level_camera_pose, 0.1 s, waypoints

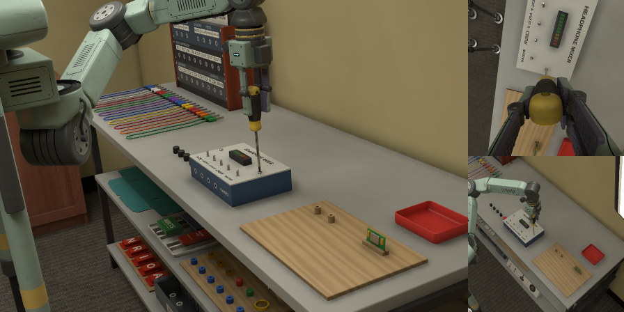R 17 352 1291, -1 100 0, 75 1 66, 30. Base. Camera 576, -3 34 94, 100 8 0
R504588573499600500575501566030 B500500500

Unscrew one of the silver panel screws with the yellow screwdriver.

R505587573499600500585501553019
